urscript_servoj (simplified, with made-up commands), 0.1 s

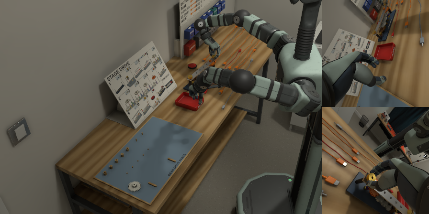R joints 114 45 -9 45 -55 -104 -129, 411 -505 103, 1 0 -100, -81 59 -1, 18, tips 12 23 104, 20 53 105, 6 54 106, -8 36 47. L joints 122 19 54 102 25 -10 -62, 495 -21 137, 0 0 -100, -46 89 0, 36, tips 13 -15 104, 20 -63 105, 6 -64 105, -9 -34 56. Torso joints 745. Base. Camera 450 1386 1203, 12 -78 -62, -99 -11 -7
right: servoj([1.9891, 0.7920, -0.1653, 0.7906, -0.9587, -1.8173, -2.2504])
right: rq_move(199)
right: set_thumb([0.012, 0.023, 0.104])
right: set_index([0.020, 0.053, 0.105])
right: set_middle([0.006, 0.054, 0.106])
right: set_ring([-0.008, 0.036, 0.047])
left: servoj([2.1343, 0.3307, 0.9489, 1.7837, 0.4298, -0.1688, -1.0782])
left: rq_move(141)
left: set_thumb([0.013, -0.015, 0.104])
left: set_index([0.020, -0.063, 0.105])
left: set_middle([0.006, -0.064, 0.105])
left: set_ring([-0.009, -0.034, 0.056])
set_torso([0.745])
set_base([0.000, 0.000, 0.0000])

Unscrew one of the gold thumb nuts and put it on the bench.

right: servoj([1.9891, 0.7240, -0.2610, 0.8005, -1.0278, -1.8160, -2.3805])
right: rq_move(247)
right: set_thumb([0.014, 0.042, 0.099])
right: set_index([0.019, 0.044, 0.102])
right: set_middle([0.005, 0.044, 0.102])
right: set_ring([-0.008, 0.036, 0.046])
left: servoj([2.1363, 0.3285, 0.9507, 1.7852, 0.4317, -0.1679, -1.0749])
left: rq_move(140)
left: set_index([0.020, -0.064, 0.105])
left: set_middle([0.006, -0.063, 0.105])
left: set_ring([-0.009, -0.034, 0.055])
set_base([0.000, 0.000, 0.0003])
